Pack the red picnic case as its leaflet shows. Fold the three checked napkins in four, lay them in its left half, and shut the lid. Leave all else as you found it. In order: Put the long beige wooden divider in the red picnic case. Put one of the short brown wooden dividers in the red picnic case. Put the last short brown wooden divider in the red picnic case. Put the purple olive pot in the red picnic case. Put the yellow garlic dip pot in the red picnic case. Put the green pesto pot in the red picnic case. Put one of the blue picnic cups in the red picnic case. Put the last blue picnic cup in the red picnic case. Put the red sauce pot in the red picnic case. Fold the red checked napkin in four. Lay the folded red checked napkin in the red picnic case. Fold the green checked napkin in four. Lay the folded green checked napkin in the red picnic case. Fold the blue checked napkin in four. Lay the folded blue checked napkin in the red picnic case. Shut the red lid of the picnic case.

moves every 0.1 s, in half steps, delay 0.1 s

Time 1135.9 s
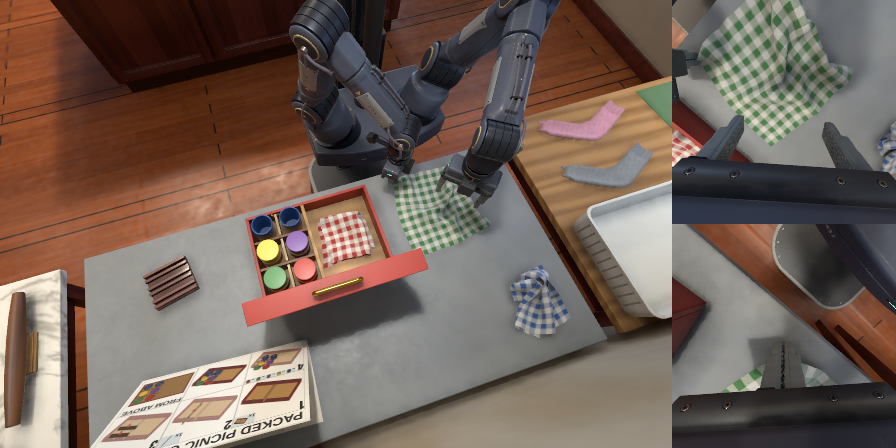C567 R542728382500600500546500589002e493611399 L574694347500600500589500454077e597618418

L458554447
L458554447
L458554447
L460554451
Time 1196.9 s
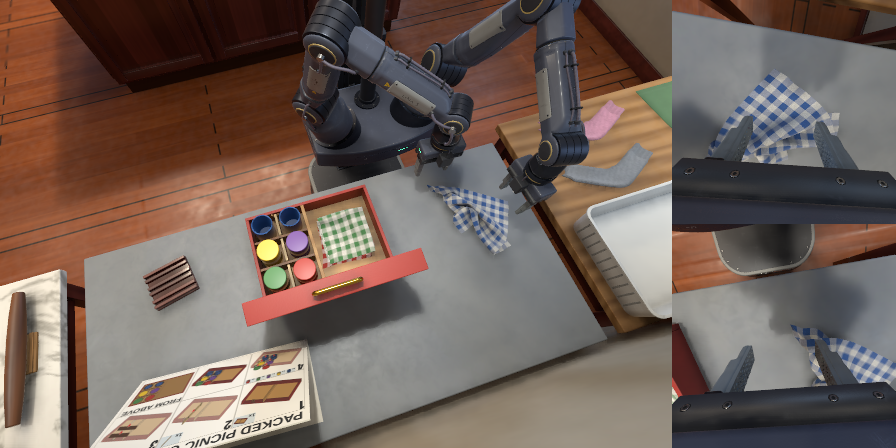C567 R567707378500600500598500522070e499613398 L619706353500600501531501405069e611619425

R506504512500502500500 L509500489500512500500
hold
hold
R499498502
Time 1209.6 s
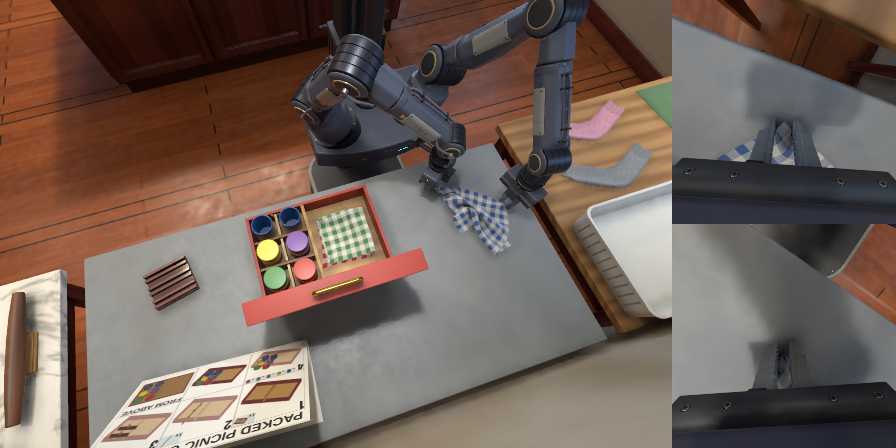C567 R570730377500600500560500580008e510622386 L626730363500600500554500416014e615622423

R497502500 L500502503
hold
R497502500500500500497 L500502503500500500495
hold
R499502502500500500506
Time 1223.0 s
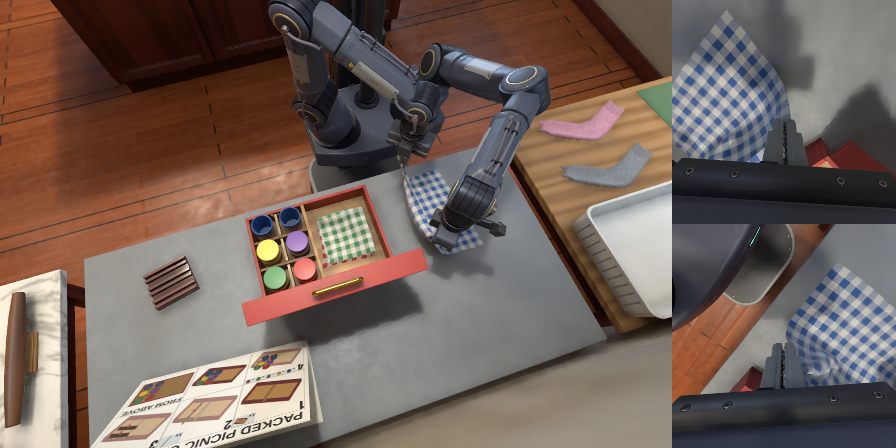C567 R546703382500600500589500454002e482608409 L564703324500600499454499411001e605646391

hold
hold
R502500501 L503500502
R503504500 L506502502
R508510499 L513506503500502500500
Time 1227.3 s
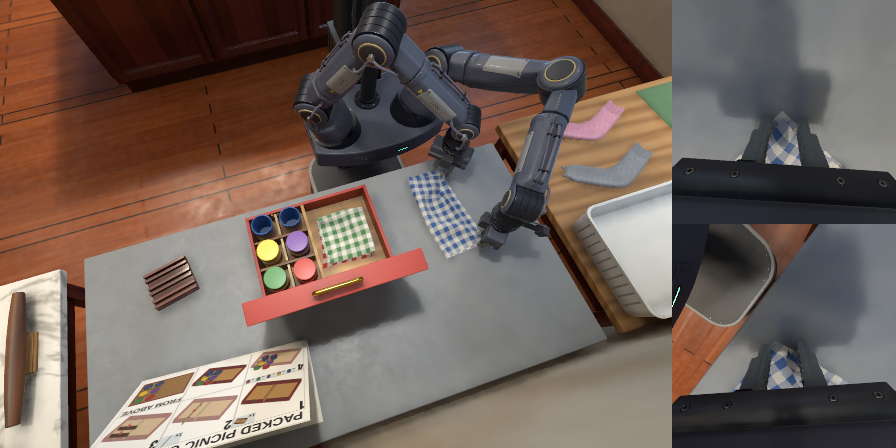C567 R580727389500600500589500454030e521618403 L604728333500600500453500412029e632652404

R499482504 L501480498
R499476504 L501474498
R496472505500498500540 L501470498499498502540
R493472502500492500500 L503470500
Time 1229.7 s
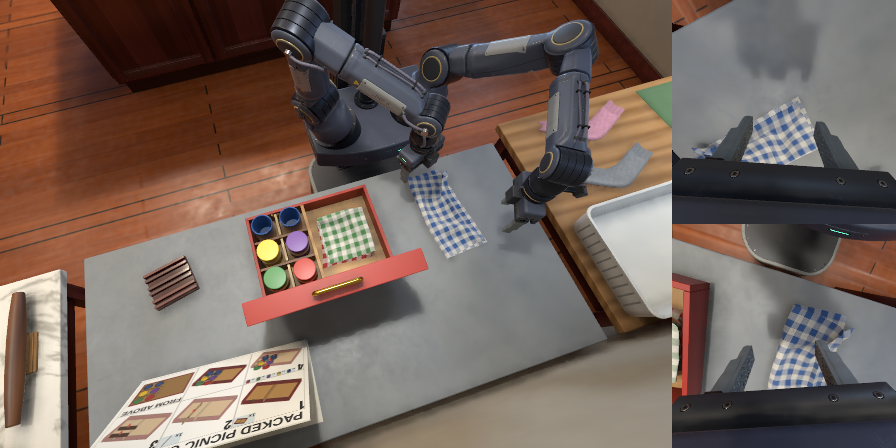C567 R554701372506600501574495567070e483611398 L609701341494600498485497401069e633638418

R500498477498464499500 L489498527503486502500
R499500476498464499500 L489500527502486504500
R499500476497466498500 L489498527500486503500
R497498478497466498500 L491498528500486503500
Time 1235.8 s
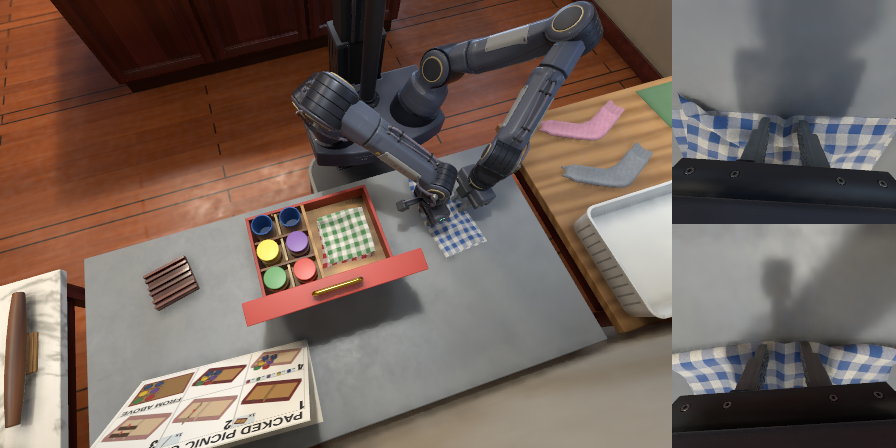C567 R565729351509600503462500593036e497629371 L590729361487599495538501408031e633634423

hold
hold
R499502502
R499502502500500500495 L499506504500500500494
hold
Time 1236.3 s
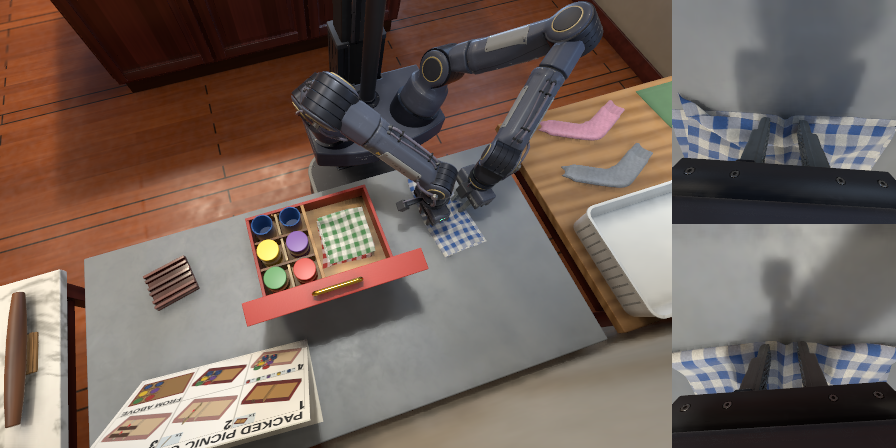C567 R565729351509600503462500593025e497629371 L590729361487599495538501408031e633634423

R498504503 L500504503502500501500
hold
hold
hold
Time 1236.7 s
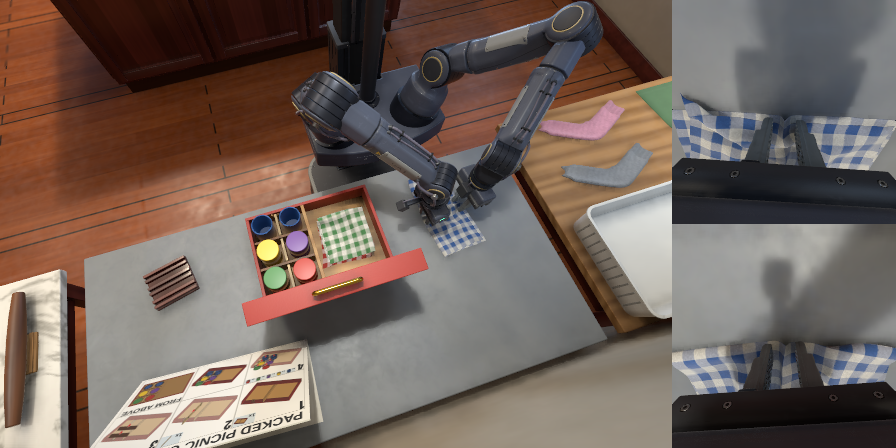C567 R565729351509600503462501593025e497629371 L590729361487599495538501408025e633634423

R499504502501500498495 L499506504500500500495
hold
L499504504503500500500
hold
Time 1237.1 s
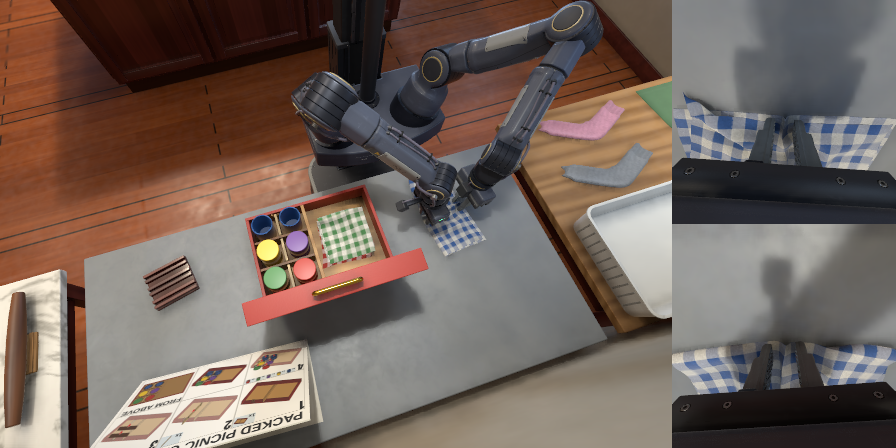C567 R566729351510599503462501593020e497629371 L590729361487599495538501408020e633634423

hold
R496502502
R496504502500500500494 L500506503500500500494
hold
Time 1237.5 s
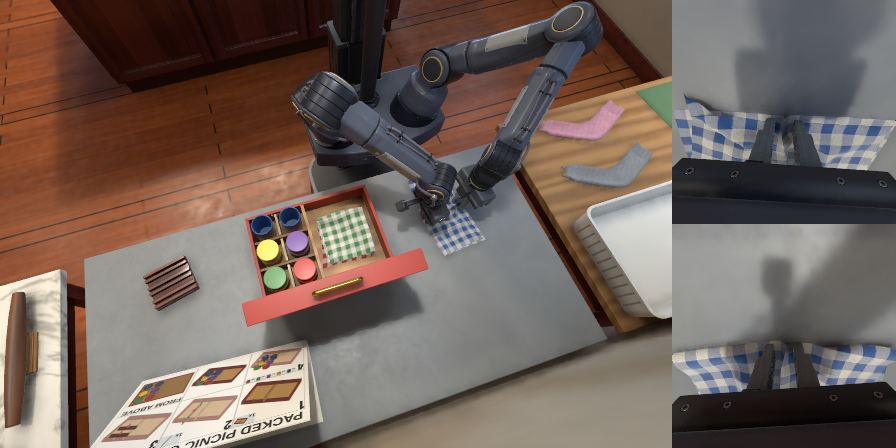C567 R565729351510599503462501593015e497629371 L590729361487599495538501408020e633634423

L499504504
hold
hold
L500506503
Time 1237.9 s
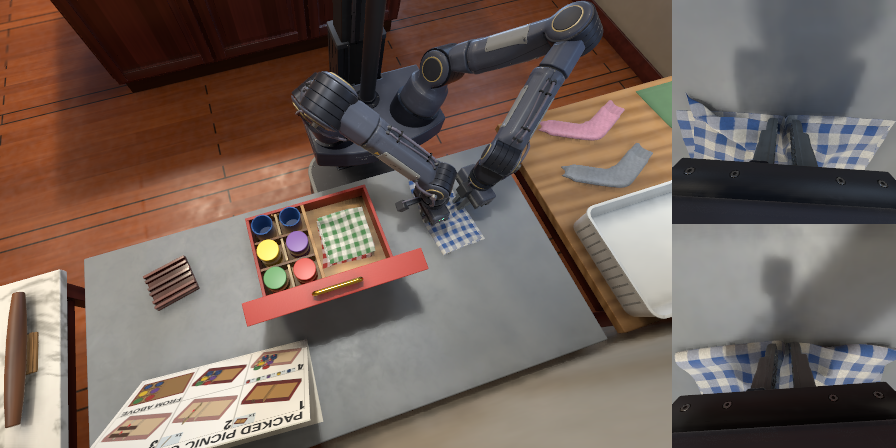C567 R565729351510599503462501593015e497629371 L590729361487599495538500408014e633634423

R499504502500500500495 L500506503502500501495
hold
L499504504
hold
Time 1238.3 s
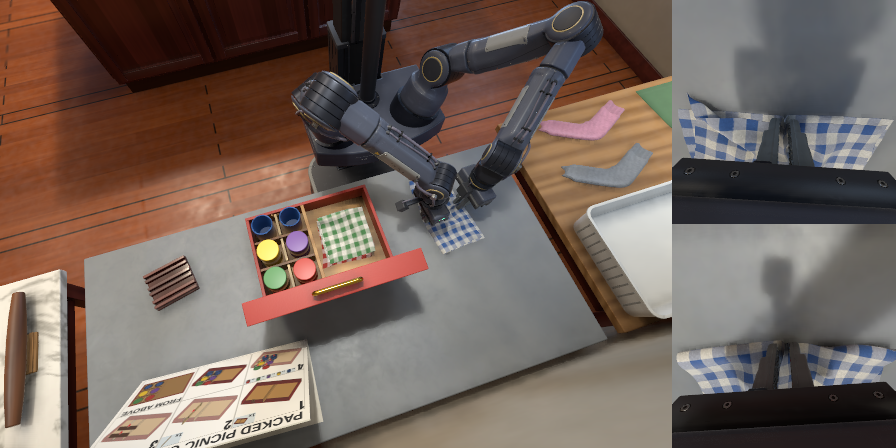C567 R565729351510599503462501593010e497629371 L590729361486599495538501408009e633634423

hold
hold
R498504503500500500497 L499506504501500498497
hold
R499504502500500500503
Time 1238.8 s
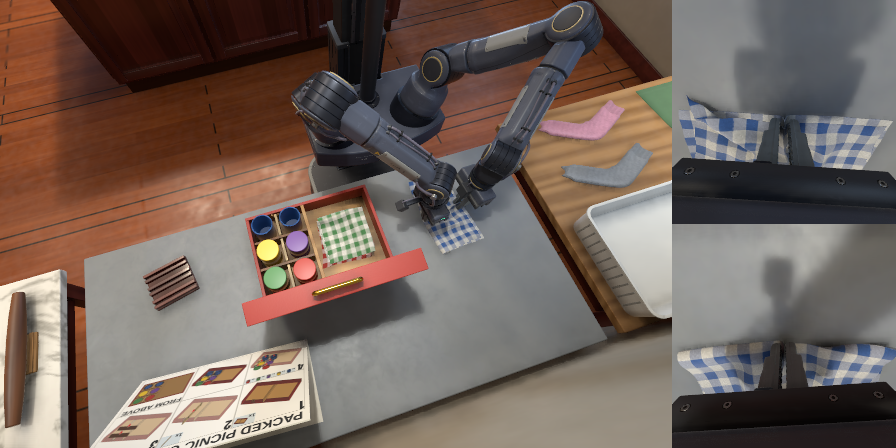C567 R565729351510599503462501593005e497629371 L590729361487599495538500408009e633634423

L500504503
L500504503
hold
R497504500502500501495
L500506503
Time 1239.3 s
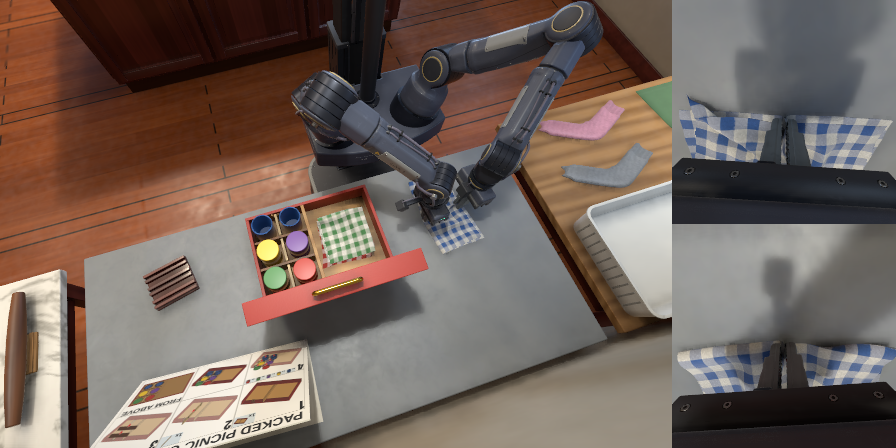C567 R565729351510599503462501593005e497629371 L590729361487599495538501408005e633634423

R499504502500500500500
hold
L502504504
hold
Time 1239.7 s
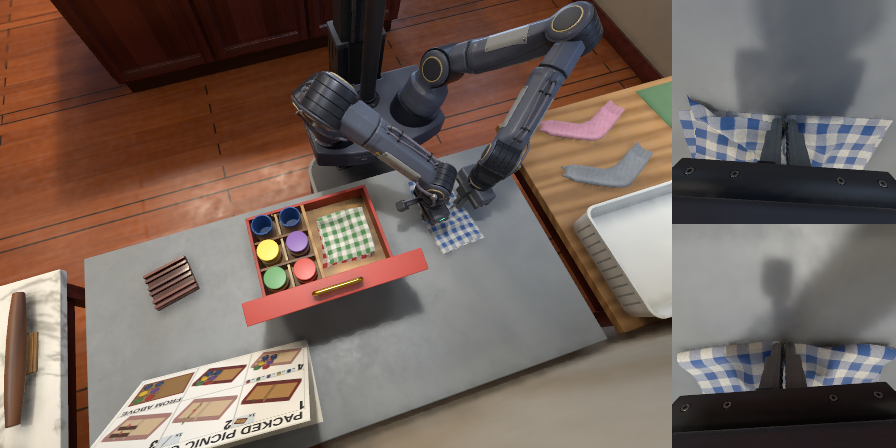C567 R565729351510599503462501593002e497629371 L590729361487599495538501408005e633634423

L500506503
hold
L500504503
hold
hold
hold
L500506503
hold
hold
L500504503
hold
hold
hold
L500506503
hold
hold
L500504503
hold
hold
hold
L500506503
hold
hold
L500504503
hold
hold
hold
L500506503
hold
hold
L500504503
hold
hold
hold
L500506503
hold
hold
L500504503
hold
hold
hold
L500506503
hold
hold
L500504503
hold
hold
hold
L500506503
hold
hold
L500504503
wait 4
R497500500 L500502503
R497498500 L500498503
R498490503 L500490503
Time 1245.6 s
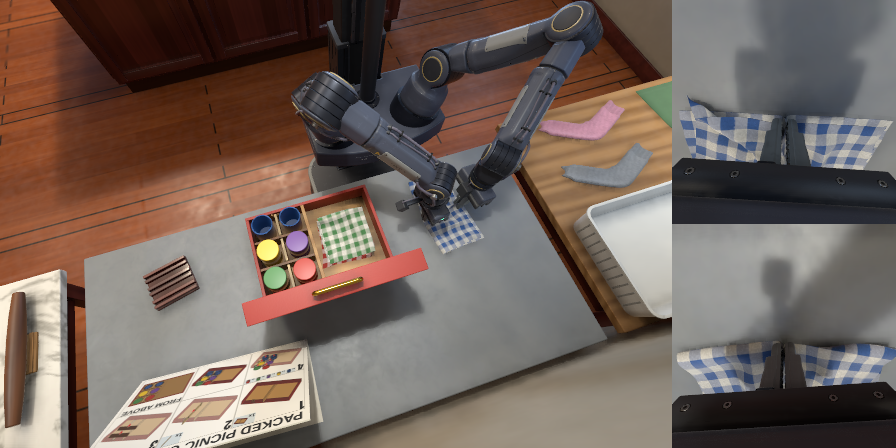C567 R565729351510599503462501593002e497629371 L590729361487599496538501408005e633634424

R498482503 L499482502
R499472502 L499474502
R499466502 L499466502500502500500
R499458502 L499458502
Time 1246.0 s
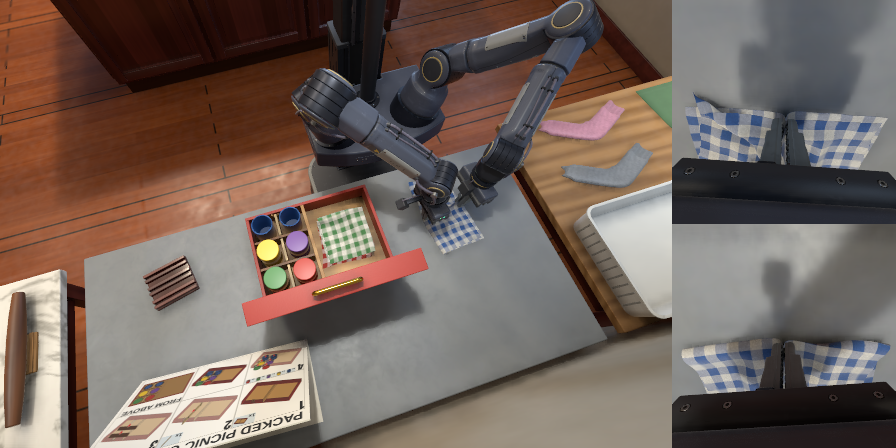C567 R565725351510599503462501593002e495627373 L590725361487599496538501408004e632632426

R497452500501502498500 L497452500500502500500
R496446502 L497446500500502500500
R496442502500502500500 L497442500500504500500
R496438502 L497438500
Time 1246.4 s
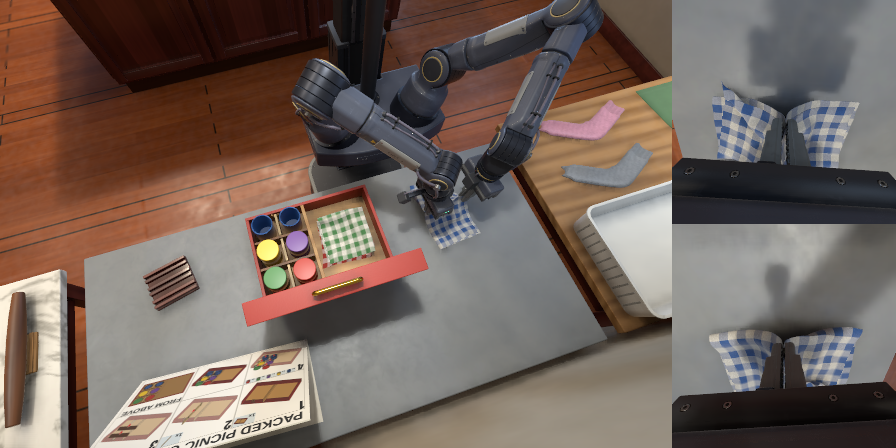C567 R565715351510599504463500593002e492624377 L590714361487599496536501407004e630628430

R496438502500502500500 L496438499500502500500
R492438501500504500500 L491438498500502500500
R486436499500504500500 L488438496500504500500
R478436498501504498500 L482436494500504500500
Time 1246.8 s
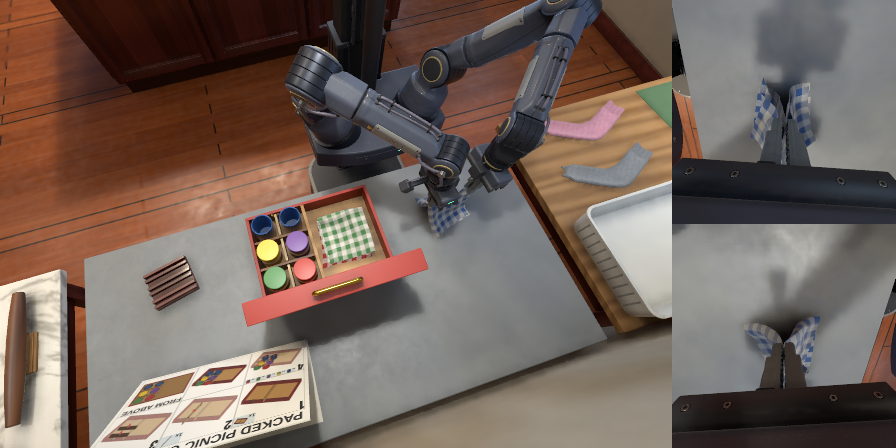C567 R563701351510599503465501594002e488620381 L589701361487599496535501406004e628625433

R474436495 L476434491500504500500e491496493
R471434495501504498500 L472434491500504500500e490498487
R471436495 L472438491500504500500e488498486
R472442493502504501500 L473442492
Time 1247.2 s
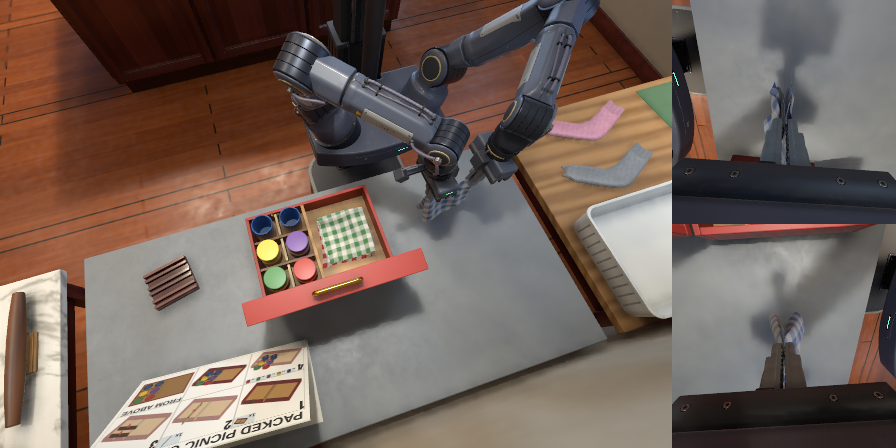C567 R558687350512599504468500595002e482617386 L584687359486599496532501405004e625624431

R477452494502504501500 L478452493498504499500
R482466496 L484466495
R490476500 L488478499
R494488501 L494488501
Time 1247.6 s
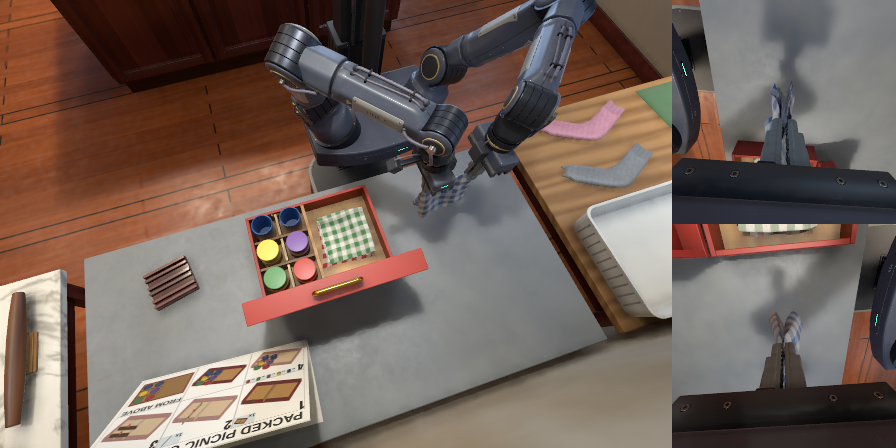C567 R554678348511599504470500595002e480616388 L580678357487599496530500404004e623623429

hold
hold
hold
hold
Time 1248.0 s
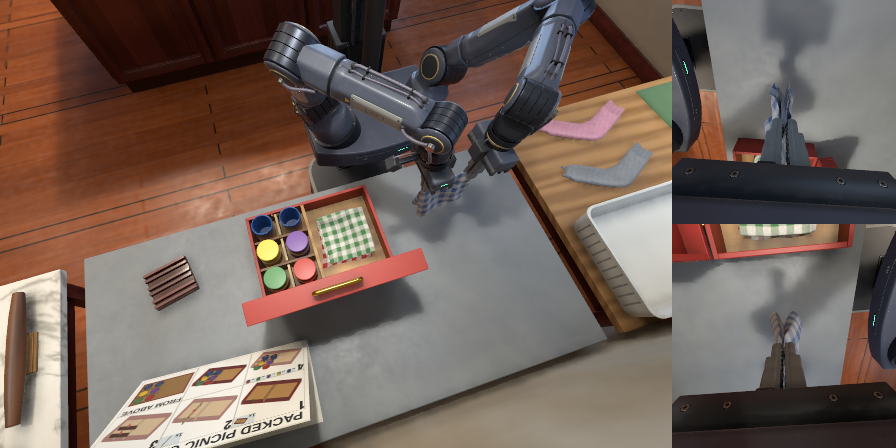C567 R553677348511599504470499595002e480616388 L580677357487599496530500404004e623623429

hold
L500500503
hold
hold
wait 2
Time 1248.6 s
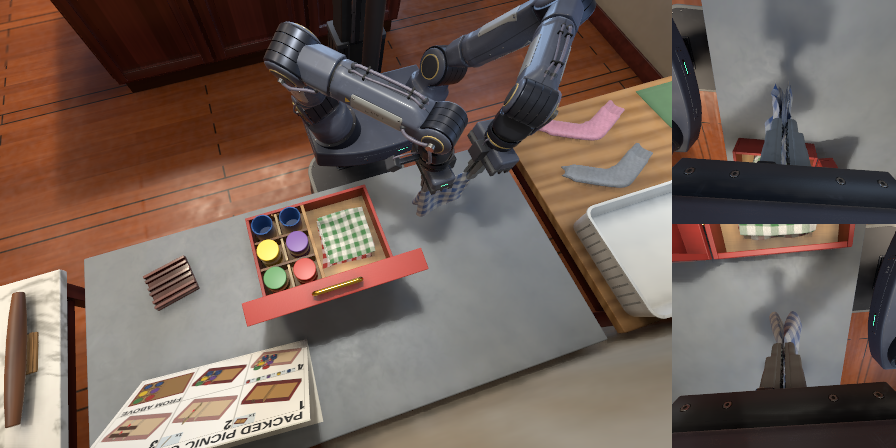C567 R553677348511599504470499595002e480616388 L580677357487599496530500405004e623623429

hold
hold
hold
hold
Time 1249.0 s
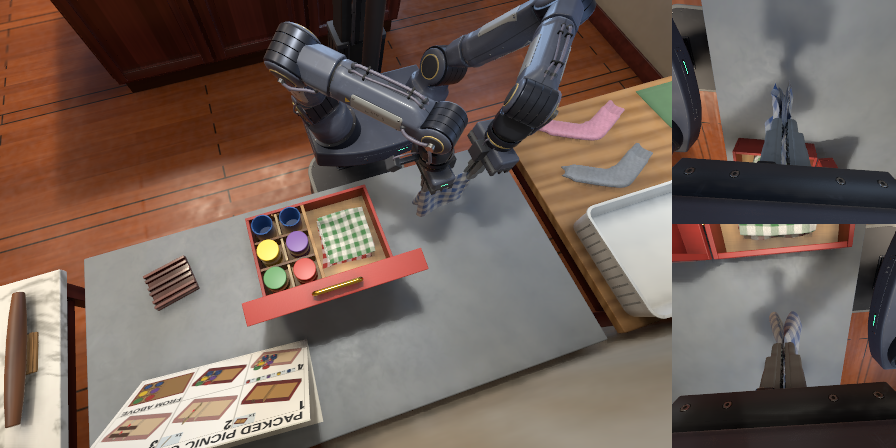C567 R553677348511599504470499595002e480616388 L580677357487599496530500405004e623623429

R490498497 L491498498
R478498493498502499500 L479498491
R461498485 L462500483
R449498478 L449498478
R435498469 L435498469
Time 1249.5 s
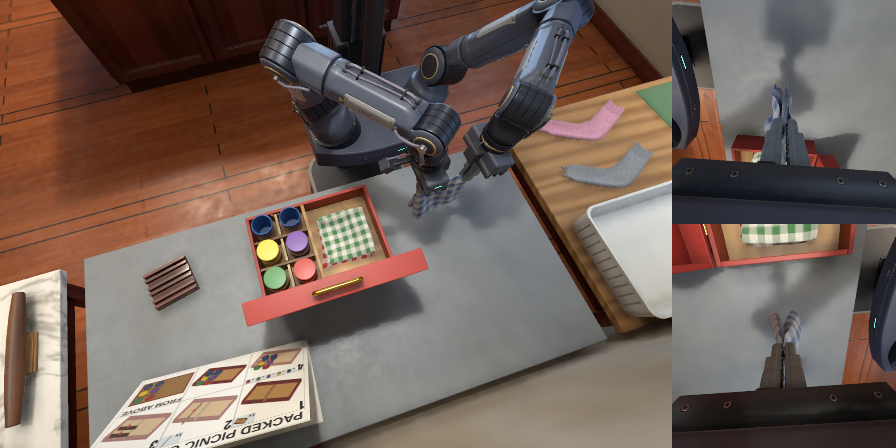C567 R548677346512599503470500596002e476616389 L574677354487599496530500405004e620624423

R423498465 L424498463
R419498464 L417498463
R419498464 L419498464
R420498463 L422498464
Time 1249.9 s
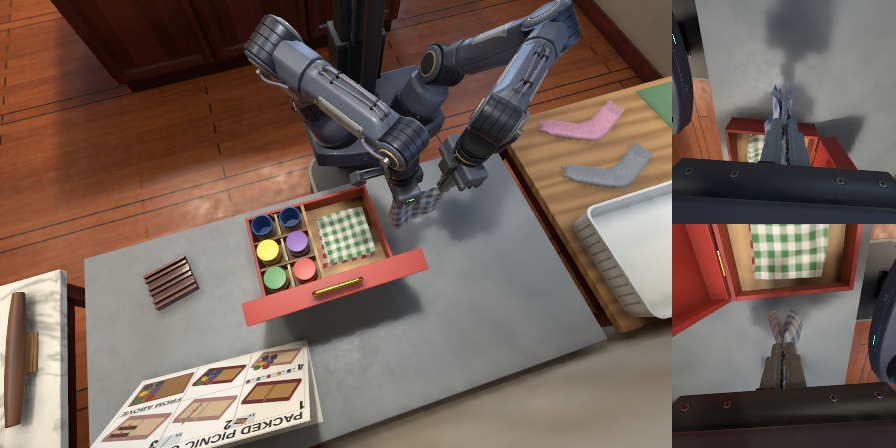C567 R532677338512599504470500595002e469615392 L558677346487599496530501405004e609628410

R422498464 L422496464499500502500e440526443
R422498464 L422498464
R423498465 L422498464
R422498464 L422498464
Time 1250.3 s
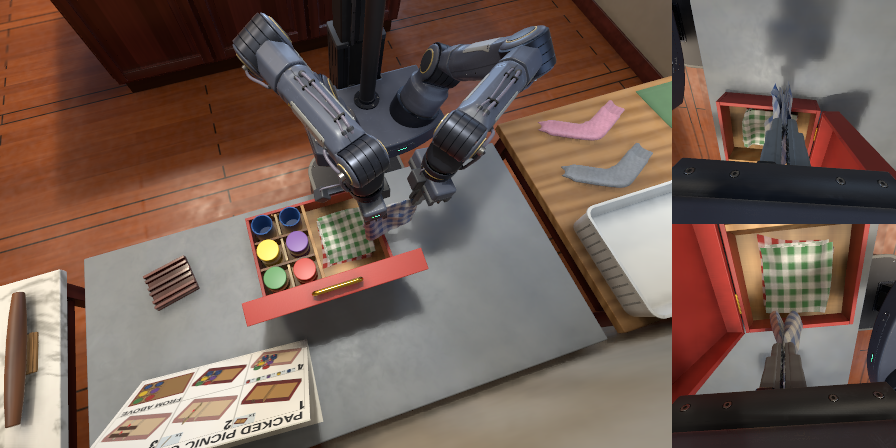C567 R515677329512599504470500595002e464616393 L541677337486599497530501405004e595633398

R426500465 L424500463
R438506466497502500500 L436506465497500500500
R449514470 L448512469496500499500
R471522475496500499500 L471522475496500499500
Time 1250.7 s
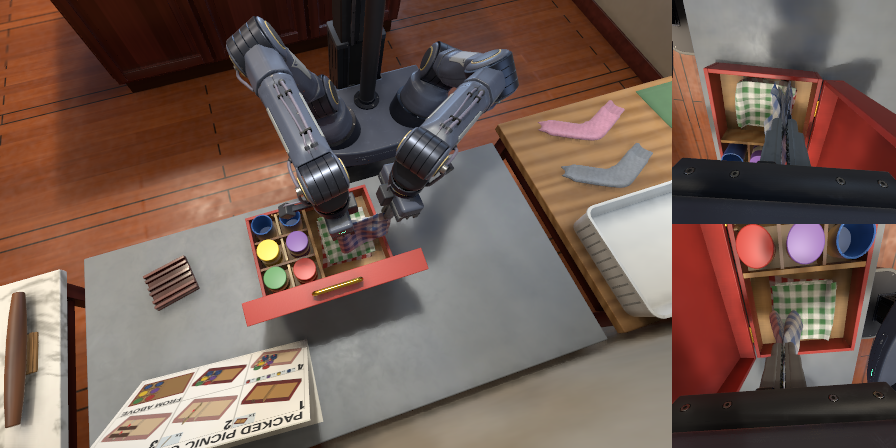C567 R500678321512599503471501596002e462618392 L526678329487599496530500404004e578639392

R489530479494500498500 L486530479494500501500
R500538484493500499500 L498538483493500499500
R503540490493500499500 L501540488491500498500
R502542497491500498500 L504542495490500497500
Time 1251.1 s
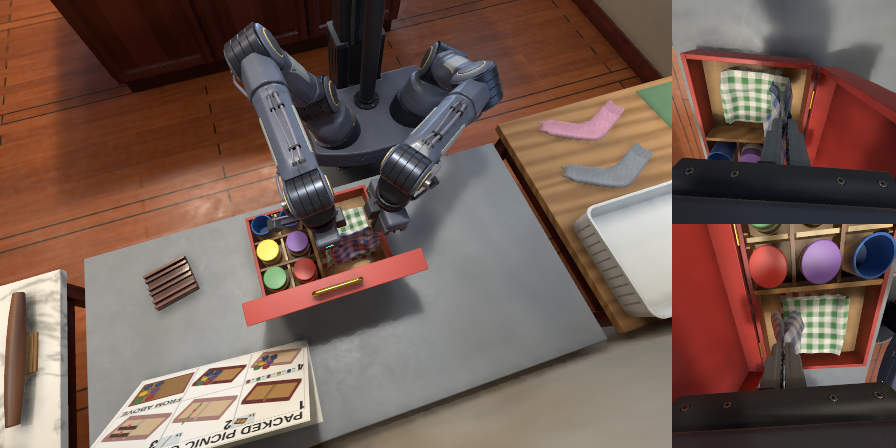C567 R497685317513599499471505595002e461619390 L523685324488599492529496405004e578641390

R500542503490500497500 L502540501490500497500
R500536510488500496500 L499538512490500497500e526496503
R498534516488500496500 L496536518487500497500
R494532523487500497500 L494532523487500497500
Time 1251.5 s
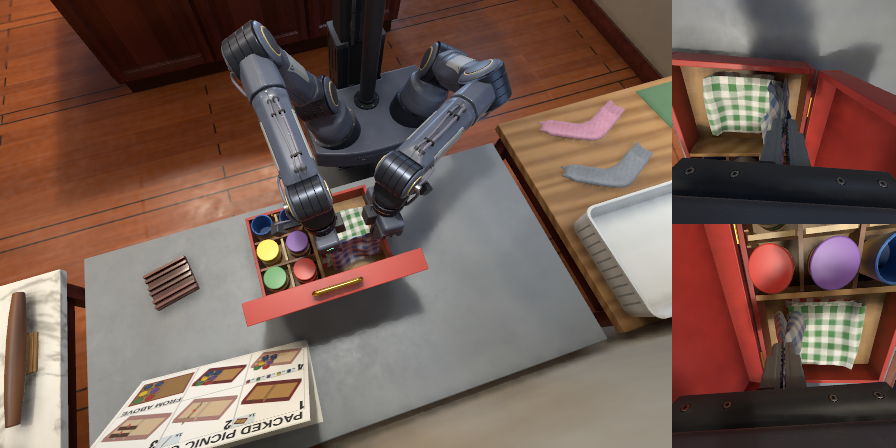C567 R497694317516598492471513595002e459617394 L523694325490598484529488405004e583640391

R494530531487500497500 L495530529488500496500
R492528532488500496500 L492530532490500497500
R491530534490500497500 L491530534490500497500
R492528537490502497500 L492528537490500497500
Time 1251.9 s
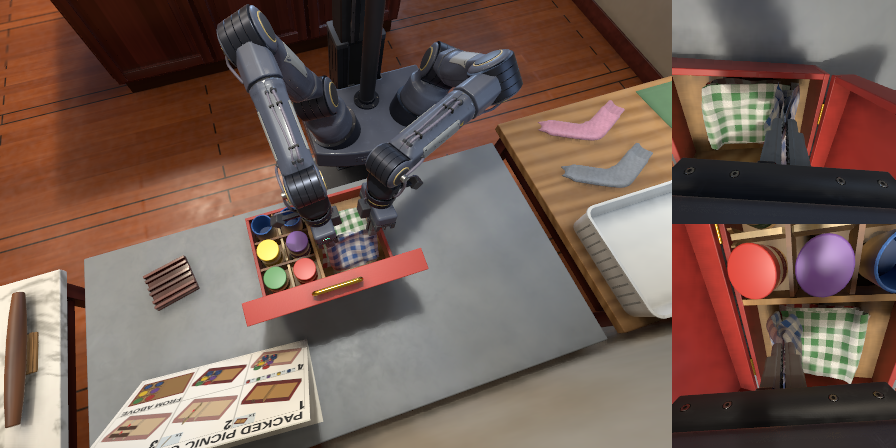C567 R495702323518597483471522593002e457615402 L521701331493597476529479407004e586636394

R490528538490500497500 L490526538490500497500
R492526537490500497500 L490526538491500498500
R490528535491500498500 L490528535491500498500
R492526537491500498500 L490526535491500498500
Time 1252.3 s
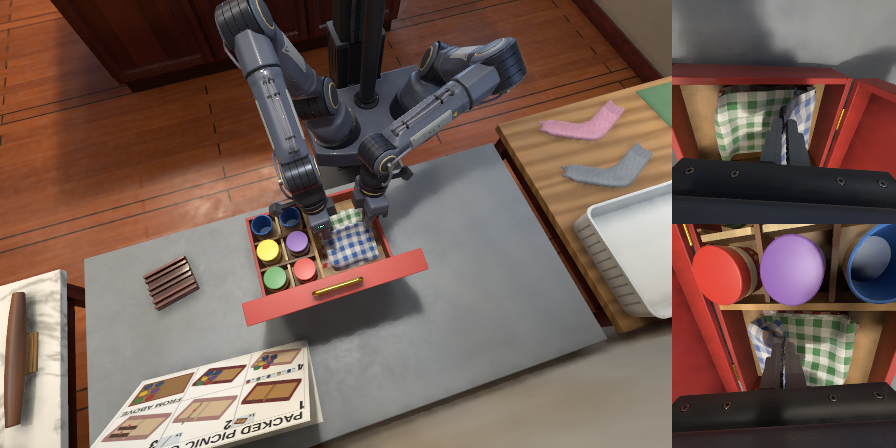C567 R493708330520595476472530591002e456613409 L518707338495595469529472409004e585632398

R491524534492500497500 L491524534491500498500
R492520532492500497500 L492520532491500498500e493494505
R494518531492500497500 L492518532492502497500e493494505
R493516528493500499500 L492516529494500498500
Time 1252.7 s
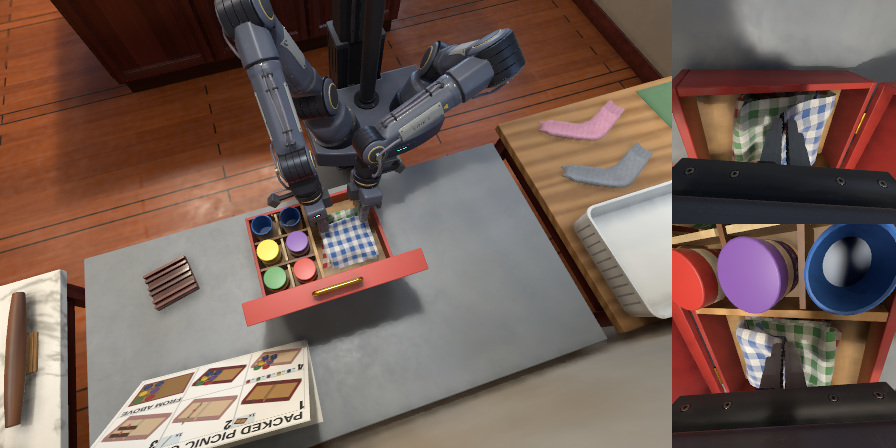C567 R491713337522593470473535590002e456612414 L516713345497593463528465411004e584630399

R493514528494500498500 L493514528494500498500
R494510523494500498500 L495512522494500498500
R495508519496500499500 L495508519496500499500
R499506514497500500500 L496506515497500500500
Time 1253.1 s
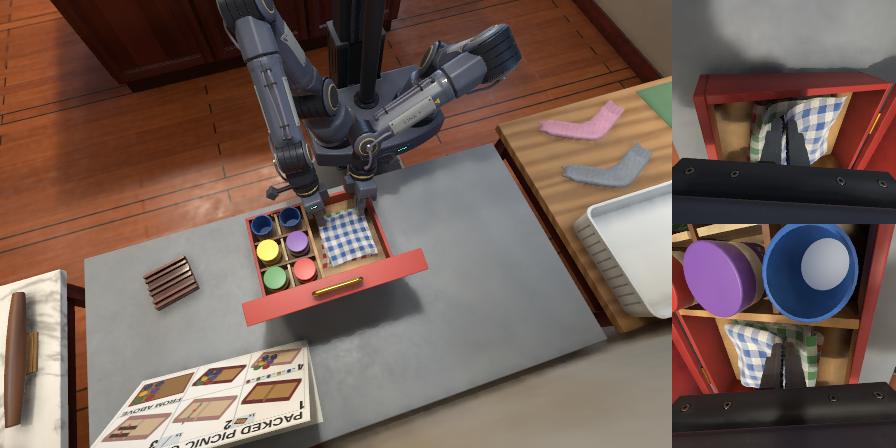C567 R489716342524591466473540588002e456611418 L515716350498591459527461412004e581628401

R500504510 L500504510
R499502507498500499500 L501502506498500499500
R500498503
hold
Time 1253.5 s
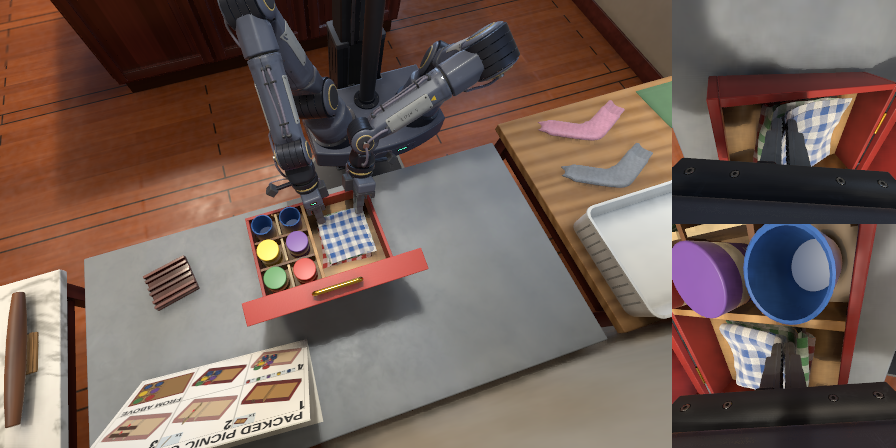C567 R489717344524590465474541587002e456611419 L514717351498591458527460413004e580628401

L503498502
hold
hold
hold
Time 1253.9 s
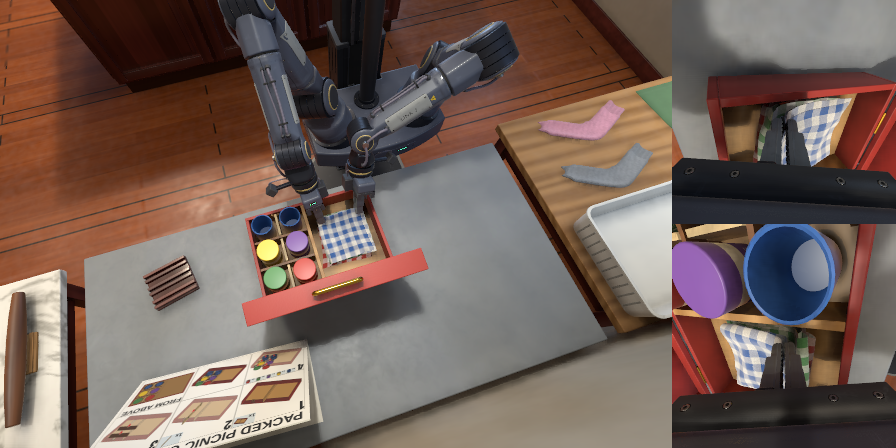C567 R489717344524590465474541587002e456611419 L514717351499591458527460413004e580628401

R503498502 L503498502
hold
hold
L500498503
hold
R502498501500500500514 L500498503500500500513
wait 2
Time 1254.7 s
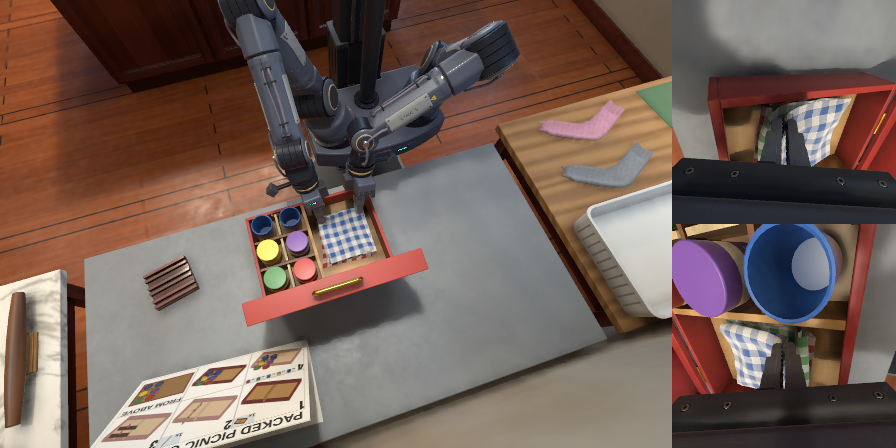C567 R489717344524591465474541587006e456611419 L515717352499591458527460413006e580628402

hold
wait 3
R500498503
R499494504 L502494504
R499488507 L502488507
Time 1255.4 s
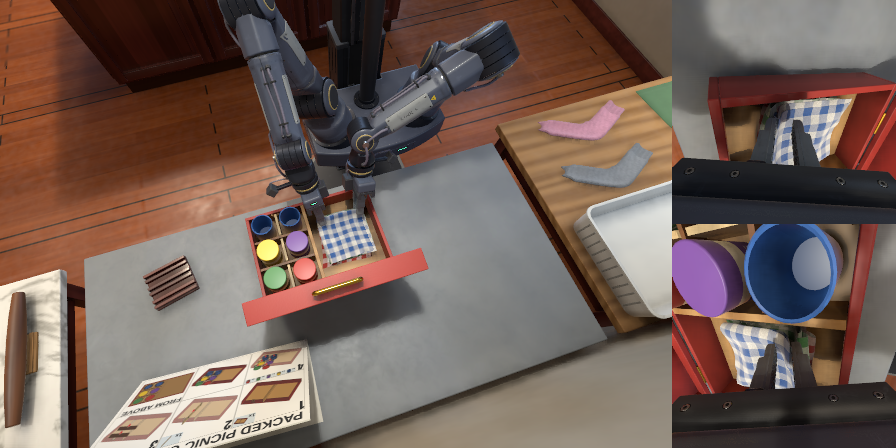C567 R489717344524590465474541587016e456611419 L515717352499591458527460413017e581628402

R498482509 L501482511
R496476512 L500476513
R493474512 L500472513
R494472511 L502472514
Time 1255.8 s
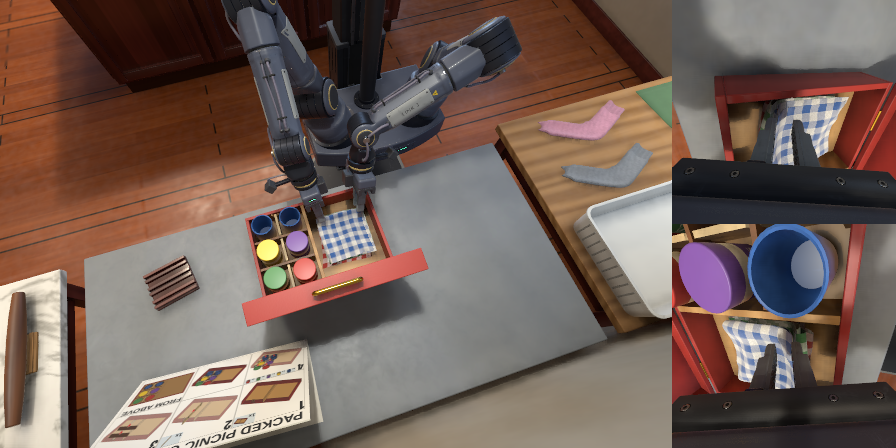C567 R488713345524590465474541587016e457610425 L515713353499591458527460413017e582626404

R497476510 L503476512
R498482509 L503482510
R498490506 L501490506
hold
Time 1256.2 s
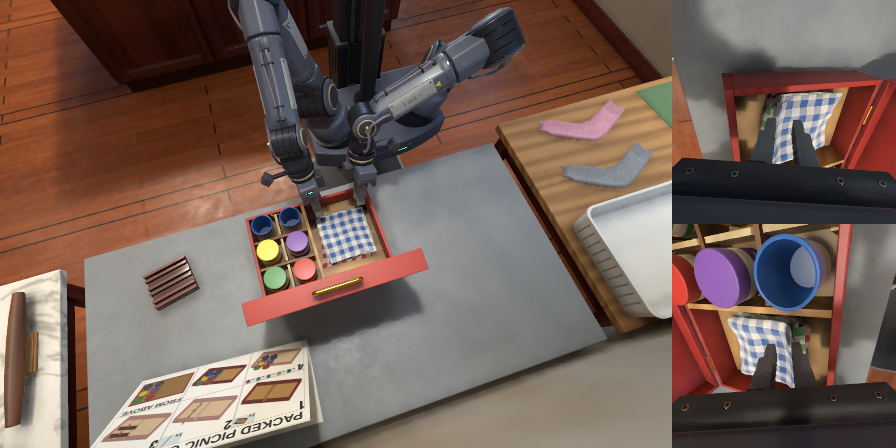C567 R487709347524590465474541587016e458609429 L515708355499591458527460413017e583624406

R500498503 L500498503
hold
hold
R502490501 L505492504500500503500
R503482500500500500540 L509484505502500504540
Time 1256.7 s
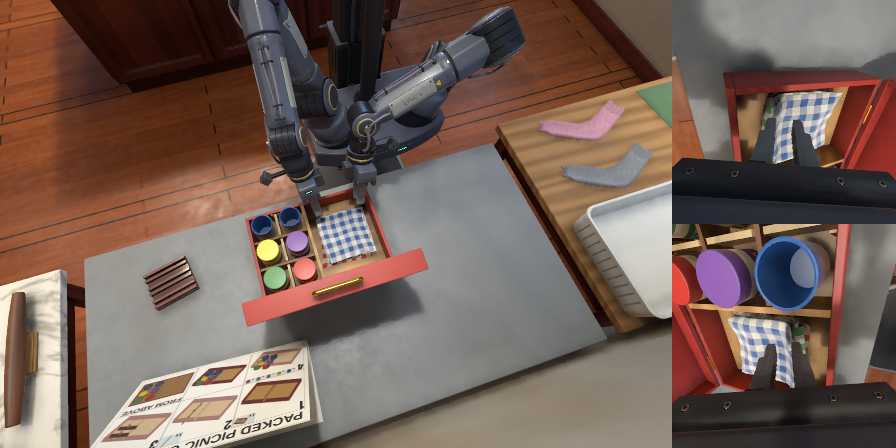C567 R487708347524590465474541587016e458609430 L515708356498591458527460412017e583624407

R506472499500498497540 L516472505505502504540
R505460497501496496540 L522464507506502505540
R505450491501496496540 L532462508507502508540
R508446483499496494531 L542462508507502508540
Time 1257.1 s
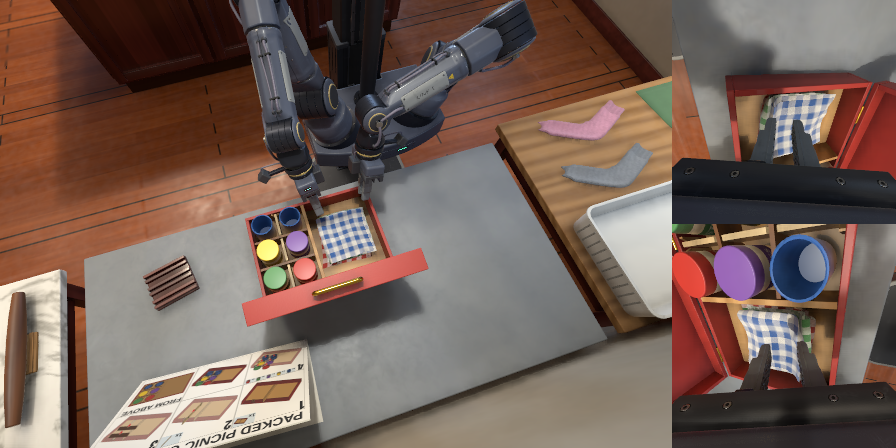C567 R488700346527590466473541587043e459609433 L519701357494592462528465411017e591622410

R510446475501496493500 L552466505509502507540
R509448469501496493500 L556472503509500507540
R510450462499496492500 L560476501509500507540
R511452460497496490500 L562478503508502506540
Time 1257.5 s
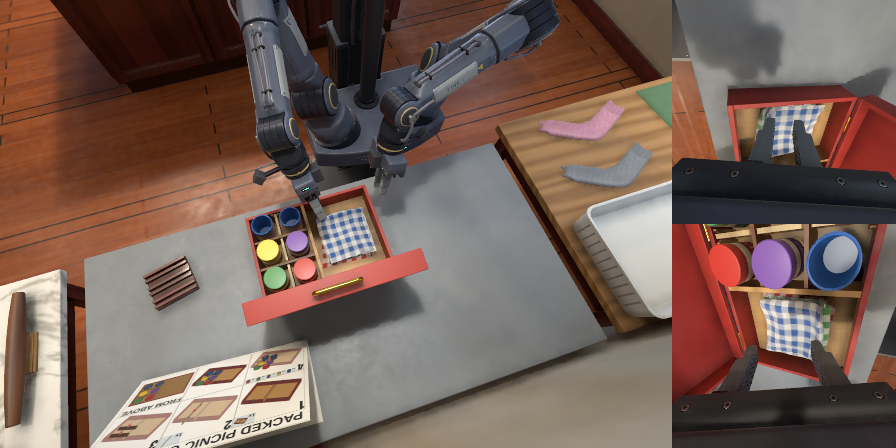C567 R489689339533588467473542586060e458610430 L531695357488594468529472408034e602620416

R512452459497496490500 L564478502508502506540e552504528
R511452460499496492500 L562478503508500506531e549504526
R511452460499496492500 L554482502508500506500
R509454459499496492500 L547484501506502505500
